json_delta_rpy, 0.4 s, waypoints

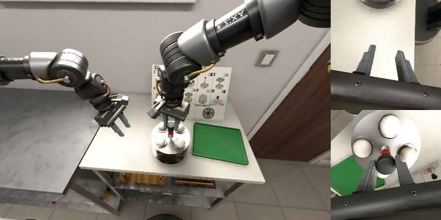R 451 16 188, 0 -1 -100, 38 92 0, 34. L 447 211 143, -8 -34 -94, -97 24 0, 38. Base. Camera 132 9 583, 71 7 -70, 9 -100 0

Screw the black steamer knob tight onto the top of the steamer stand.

{"right": {"position": {"x": -0.7, "y": -1.0, "z": -0.1}, "rotation": {"roll": 0.4, "pitch": 0.3, "yaw": -48.5}, "grip": 0.00}, "left": {"position": {"x": -0.2, "y": -0.5, "z": 0.3}}}
